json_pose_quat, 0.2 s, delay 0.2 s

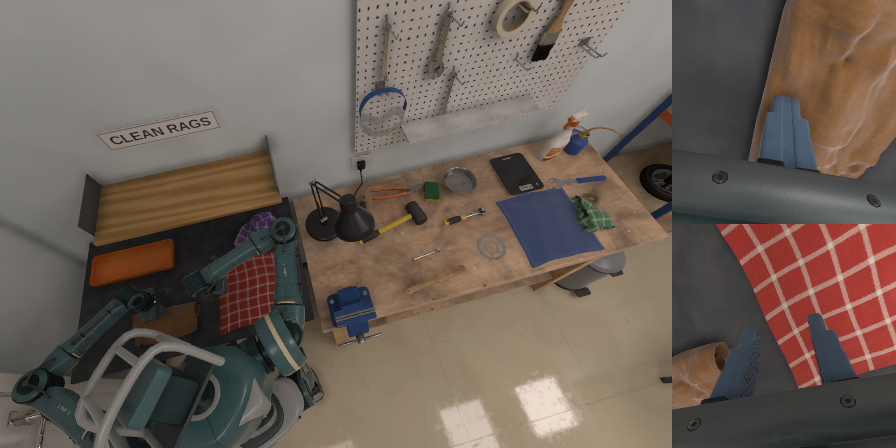R 376 -96 131, 25 -7 -97, -55 -83 -8, 40. L 460 141 30, 0 1 -100, -94 33 0, 0. Base. Camera -163 -303 1218, 41 -23 -88, -55 -83 -4
{"right": {"position": [0.376, -0.096, 0.131], "rotation": [0.000, -0.948, 0.290, -0.129], "gripper": 0.040}, "left": {"position": [0.460, 0.141, 0.030], "rotation": [0.003, -0.579, 0.816, 0.003], "gripper": 0.000}, "base": [0.000, 0.000, 0.000]}

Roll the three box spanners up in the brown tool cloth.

{"left": {"position": [0.467, 0.138, 0.029], "rotation": [0.003, -0.580, 0.815, 0.002]}}
